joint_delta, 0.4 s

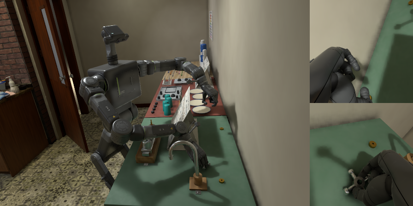R joints 57 16 -82 72 20 -66 105, 585 -47 15, 14 26 -96, 87 -50 0, 8, tips 15 31 124, 16 64 125, 6 44 71, -10 40 62, -21 40 56. L joints 80 65 -84 108 -114 55 -148, 497 271 202, 0 0 -100, -95 31 0, 23, tips 17 -21 106, 17 -73 108, 6 -44 74, -10 -41 66, -21 -39 60. Torso joints 375. Base. Camera 978 -911 747, -57 74 -36, 81 57 -11

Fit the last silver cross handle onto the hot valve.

R507506506517507485495492t502513496i502489497m500500496r500500496l500500497 L500500500500500500500501t499500500i500500500m499500500r500500499l500500500 B500500500
